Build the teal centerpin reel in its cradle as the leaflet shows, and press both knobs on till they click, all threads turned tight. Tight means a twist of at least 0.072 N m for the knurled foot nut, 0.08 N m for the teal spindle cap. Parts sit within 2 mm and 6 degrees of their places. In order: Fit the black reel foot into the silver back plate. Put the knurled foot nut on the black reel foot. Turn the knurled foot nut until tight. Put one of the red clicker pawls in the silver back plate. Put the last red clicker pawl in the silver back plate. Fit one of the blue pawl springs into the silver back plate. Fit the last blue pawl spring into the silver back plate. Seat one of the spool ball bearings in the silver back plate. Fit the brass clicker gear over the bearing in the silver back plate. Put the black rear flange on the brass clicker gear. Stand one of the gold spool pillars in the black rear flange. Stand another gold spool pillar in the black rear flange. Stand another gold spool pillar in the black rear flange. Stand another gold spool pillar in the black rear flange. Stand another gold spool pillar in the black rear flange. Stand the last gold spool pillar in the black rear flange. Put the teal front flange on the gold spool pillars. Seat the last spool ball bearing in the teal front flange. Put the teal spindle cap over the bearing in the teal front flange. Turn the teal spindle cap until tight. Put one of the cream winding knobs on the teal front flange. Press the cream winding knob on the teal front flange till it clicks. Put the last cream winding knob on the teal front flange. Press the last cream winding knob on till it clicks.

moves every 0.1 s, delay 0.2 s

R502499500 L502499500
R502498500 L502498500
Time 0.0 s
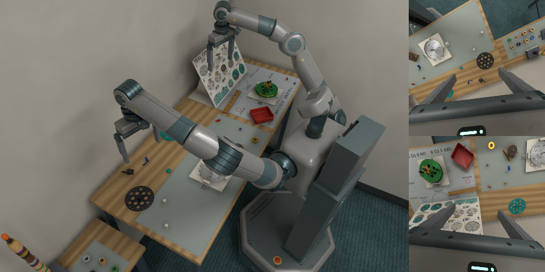C547 R520712567500600500427500431128e599674551 L444710427500600500427500431128e515673391

R502496500e497499500 L502495500e498497502
R502492500e497494500 L502491500e498493502
R502487500e498489500 L502486500e498488501
R502483500e497485500 L502482500e498484501
R502478500e497481500 L502478500e498479501
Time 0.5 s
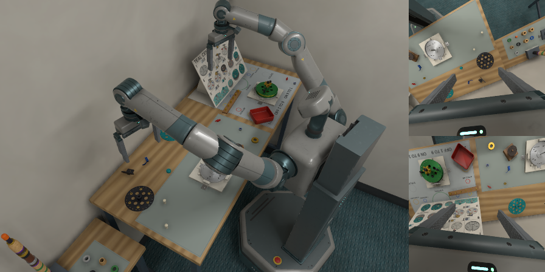C547 R520711567500600500427500431128e599674551 L444709427500600500427500431128e515672391

R502474500e497477500 L502473500e498475502
R502470500e496475499 L501469500e498472503
R502466499e494475498 L502465500e497471504
R502464499e493475498 L502464500e497471505
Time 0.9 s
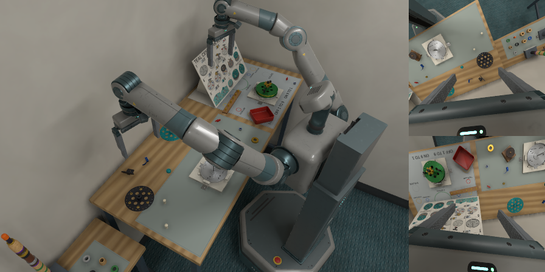C547 R520704567500600500427500431128e599667551 L444702427500600500427500431128e515666391

R501467499e494475499 L502466500e498471504
R502468500e495474499 L501468500e498471503
R502470500e496473500 L501469500e498471502
R502469500e497472500 L502469500e498471502
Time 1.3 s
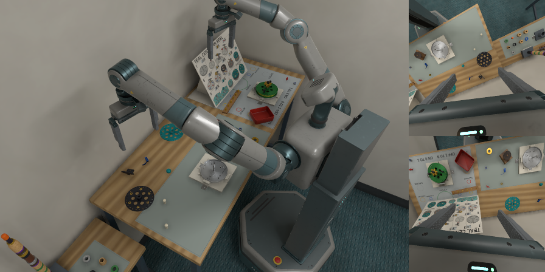C547 R520693567500600500427500431128e598659551 L444692427500600500427500431128e515657391

R502469500e497472500 L502469500e498471501
R502469500e497472500 L502469500e498471501
R502469500e496472500 L502468500e498471502
R502470500e497472500 L502469500e498471502
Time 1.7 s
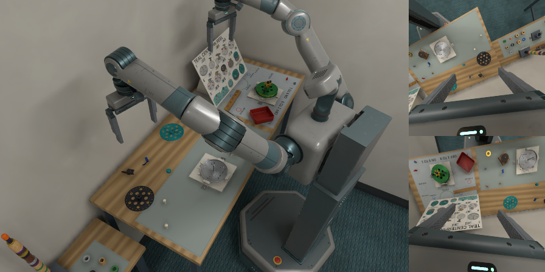C547 R520684567500600500427500431128e598650551 L444682427500600500427500431128e515647392

R502469500e496473500 L502469500e498471502
R502470500e497473500 L502470500e498471502
R502469500e496473499 L502468500e498471502
R502470500e497473500 L502469500e498471502
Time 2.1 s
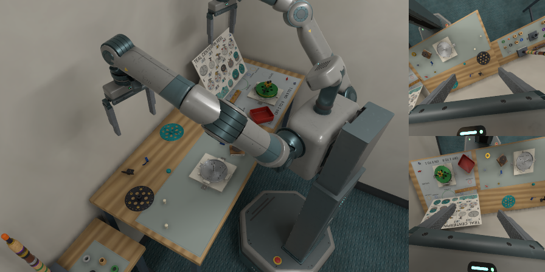C547 R520674567500600500427500431128e598640551 L444673427500600500427500431128e515638391

R502471500e497472500 L502470500e498471502
R502470500e497473500 L502469500e498471502
R503470500e497472500 L502469500e498471502
R503469500e496473499 L502468500e497471502
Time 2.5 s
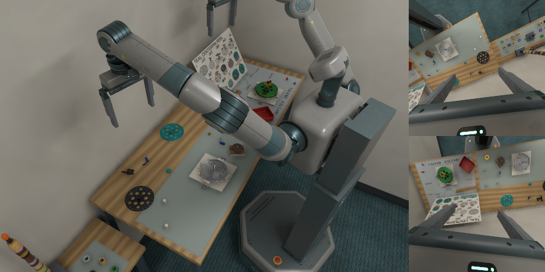C547 R520665567500600500427500431128e598631551 L444664427500600500427500431128e515629391

R503470500e497473500 L502469500e497472502
R502471500e497473500 L502470500e497472501
R502470499e496473500 L502470500e498471502
R502469500e496473499 L502469500e498471502
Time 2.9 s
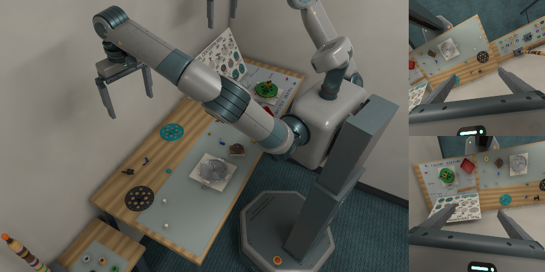C547 R520656567500600500427500431128e598622551 L444654427500600500427500431128e515619392

R502469500e496473499 L502469500e498471503
R502469500e496473499 L502468500e498471502
R502470499e496473500 L502469500e498471502
R502470499e497473500 L502470500e498471502
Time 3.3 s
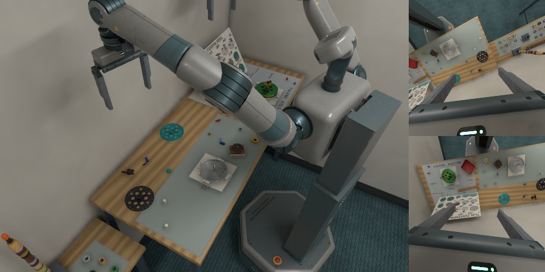C547 R520647567500600500427500431128e598612550 L444645427500600500427500431128e515610391

R503470500e497473500 L502470500e498471502
R503470500e496473500 L502469500e498471502
R503470500e496473500 L502469500e498471502
R502470500e496473500 L502469500e497471502
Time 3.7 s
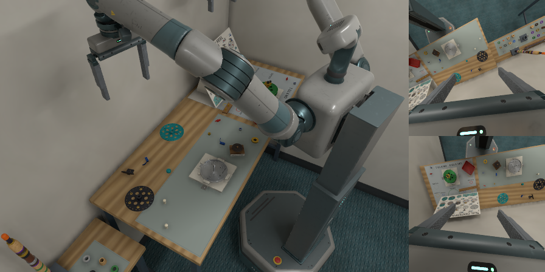C547 R520638567500600500427500431128e598603550 L444636427500600500427500431128e515601391

R502469500e496473500 L502468500e497471502
R502468500e496473500 L502468500e497471502
R502470500e497472500 L502470500e498471501
R503473500e499471501 L503473500e498471499
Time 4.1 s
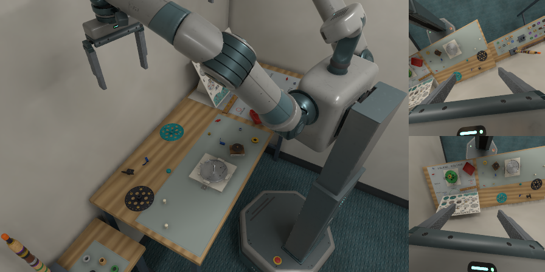C547 R520628567500600500427500431128e598594551 L444627427500600500427500431128e515592391

R503478500e500473502 L503477500e498474499
R503482500e499480501 L503482499e498480500
R502487500e497488500 L502486499e498487501
hold
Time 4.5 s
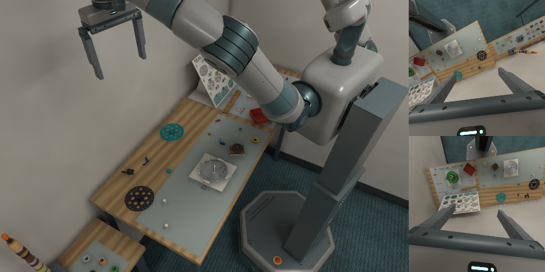C547 R520620567500600500427500431128e599584551 L444619427500600500427500431128e515582391

hold
hold
hold
hold
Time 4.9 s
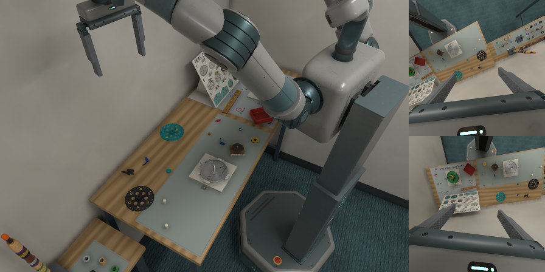C547 R520618567500600500427500431128e599580551 L443617427500600500427500431128e515579390

hold
L503498500 B498505504
B494514512
B488525521
B483536530
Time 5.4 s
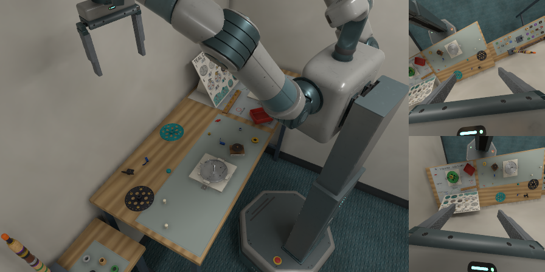C547 R520618566500600500428500431128e599580550 L444616426500600500428500431128e515579389

B479545537
B476551542
B474554545
R503499501 B474554546
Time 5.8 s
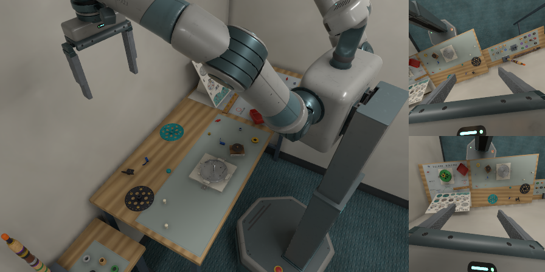C547 R506618543500600499433500425128e586580533 L442616397500600499434500425128e516579366

B475551544
B477546540
B481539533
B486530526
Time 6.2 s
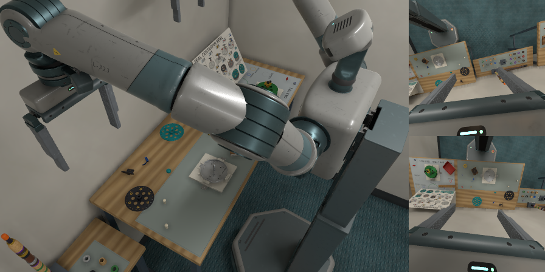C547 R487618500501600500444501417128e568580503 L442617347500600500444501417128e521579328

B491519517
hold
hold
hold
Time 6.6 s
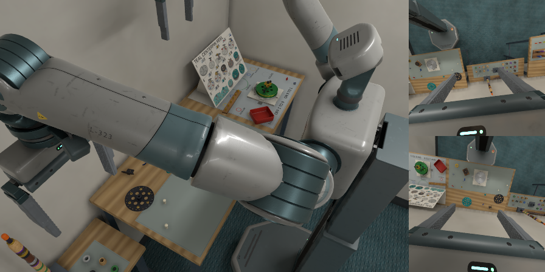C547 R479617475500600501451501413128e559580485 L447617319500600501451501413128e526578307

hold
hold
hold
hold
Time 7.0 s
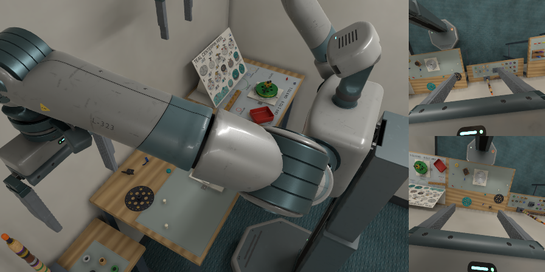C547 R479618478500600499451500413128e559580485 L447616322500600499451500413128e526579307

hold
hold
hold
hold
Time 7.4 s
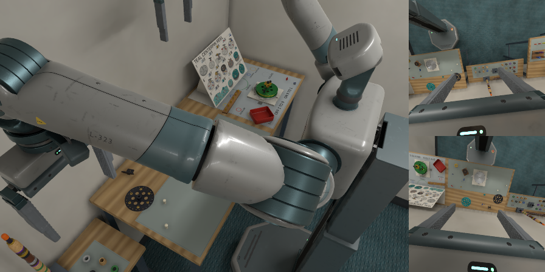C547 R479618474500600500451501413128e559580484 L447617318500600500451500413128e526579306

hold
hold
R502499499
L502499501e493506496
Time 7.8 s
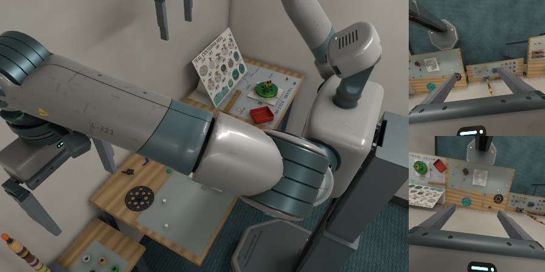C547 R479618477500600500451500413128e559580484 L447616321500600500451500413128e526579306

Le490511491
Le487516487
Le485518486
R503499500500500500460 L502499500500500500460e484520486
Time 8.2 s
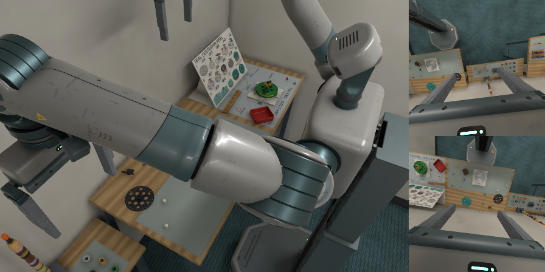C547 R479618476500600500451500413128e559580484 L447616320500600500451500413128e526580305

R504505501500500500460 L503504499500500500460e487519485
R506514503500500500460e504501516 L504513500500499500460
R509531510500499500460 L506530502500498500460
R513549516500498500460 L507547504500498500460
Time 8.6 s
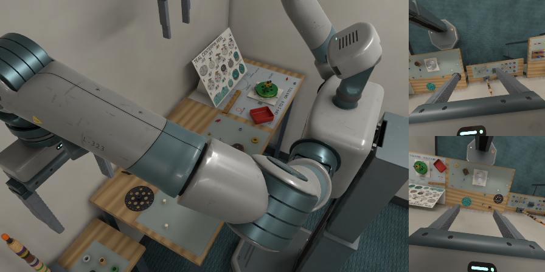C547 R479618476500600500451500413088e559580485 L447617320500600500451500413098e522586300

R518565522500498500479e519506555 L508564505500497500460e500537463
R521576525499497501500e519510559 L509576504500496500500
R523581527499496501500e518514558 L509583504500494500500
R524583529499496501500e516518554 L510586504501494500500
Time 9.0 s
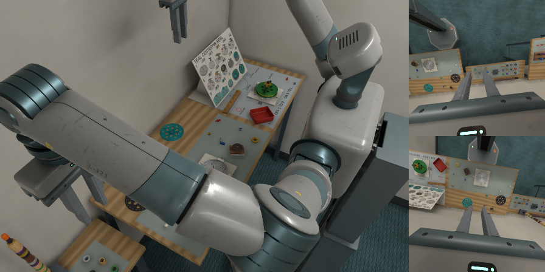C547 R482631480501600501452501412027e564579496 L448629320500600499453500412020e523593292

R526583530500495500500e511526557 L510587505501493500500
R527583531500495500500e508531555 L511587505501493500500
R526583531500495500500e507532550 L511587506500493500500
R526583532500495500500e505538549 L510587506500493500500
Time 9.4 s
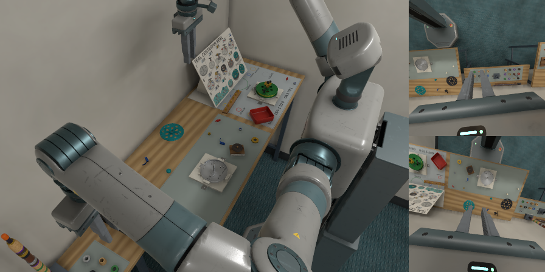C547 R488657489500600500455500410027e570584514 L451656321500600500459500409019e522608279

R525584531500495500500e503543549 L510587506500493500500
R525584529499495500500e501547547 L510587505501493500500
R523585528499495500500e500554546 L510587505500493500500
R522586526500495500500e499554540 L510587505500494500500
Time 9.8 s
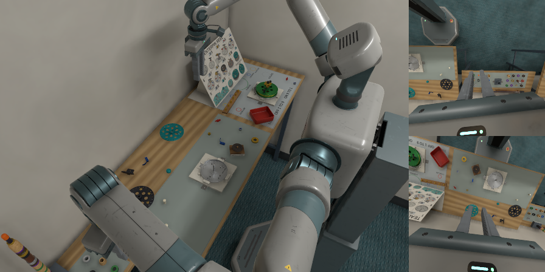C547 R496683499500600500460501408027e573595530 L453684322500600500466500406019e521623272

R520587524500495500500e497562539 L510584505500494500500
R519587522500495500500e496562534 L510580504500495501500
R517588520500495500500e495566531 L507570508500496501500
R515589517500495501500e495569527 L503557516
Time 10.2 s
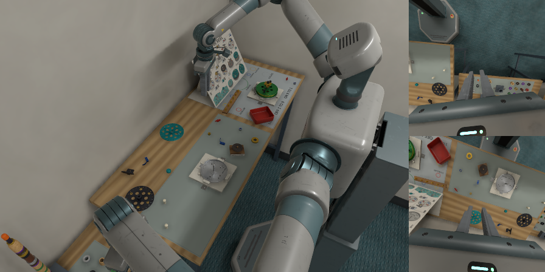C547 R502710507500600500466500406027e573612544 L455711324501600500473500404019e519633269

R513586514500496501500 L496542527
R510580510500496501500e493563515 L490529538
R507573508e495561512 L486520546
R505566506500497501500 L483515551e460612528
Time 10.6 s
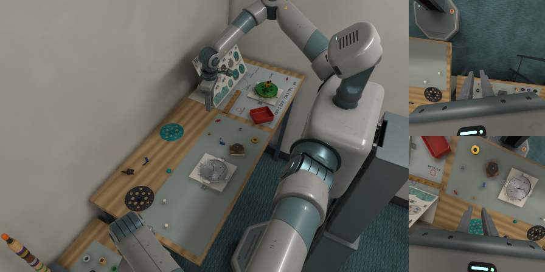C547 R507738513500600500471500404027e572632553 L456731328500600500476500403019e514643269

R504561504 L482513554500499500500e458604540
R504556503 L480512558e456590551
R504549502500499500500 L478513567e452578563
R503539501500499500500 L475514575e450564572
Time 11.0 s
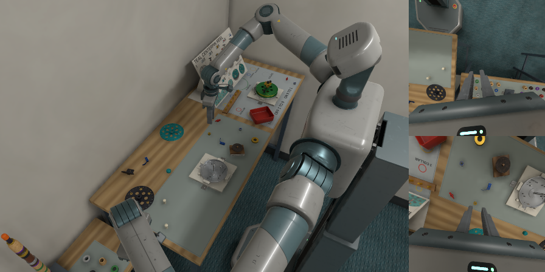C547 R508760515500600500474500404027e570649556 L451738342500600500477500403019e503674275

R502525501 L472515581
R501513501 L471515583
L471515584
L472515584
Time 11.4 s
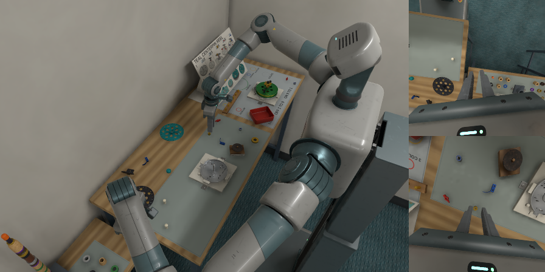C547 R509774515500600500475500403027e567658555 L443742364501600500477500403019e489696295

L472515584e466510580
R502499500 L472516584e467492574
L471517583e470484571
L471518582e475487576
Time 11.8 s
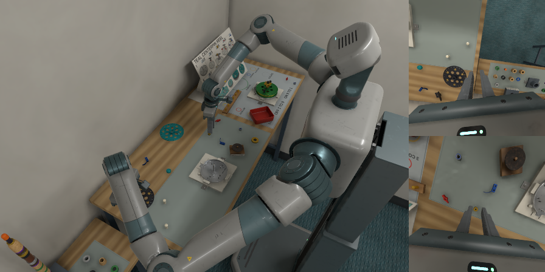C547 R509775515500600500475500403027e567659555 L434748390501600500477500403019e477705321

L471520581
L471522581
L471525580
L472529578
